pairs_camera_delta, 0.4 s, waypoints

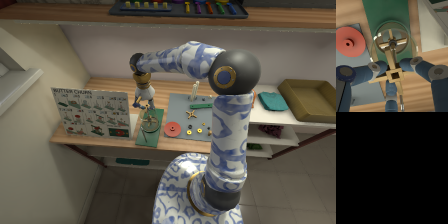R -109 -30 668, -3 58 81, -67 -61 42, 24, tips 0 -16 145, 19 10 146, -19 10 146. Base. Camera 738, 0 -58 -81

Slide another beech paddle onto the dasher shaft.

position x=-2 y=+7 z=+9 rotation rx=+0.0 ry=-0.1 rz=+0.1 grip=-14 thumb thumb_x=+0 thumb_y=+7 thumb_z=-4 index index_x=-15 index_y=-7 index_z=-7 middle middle_x=+15 middle_y=-6 middle_z=-7
